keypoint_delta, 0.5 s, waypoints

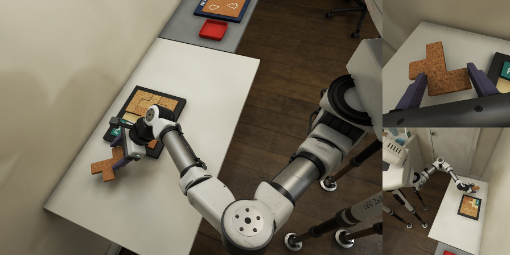R -307 704 323, -76 62 -19, -24 0 97, 70. Base. Camera 1589, -8 86 50, 100 9 0

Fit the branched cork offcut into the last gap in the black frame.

R479503662597501437516502375 B500500500
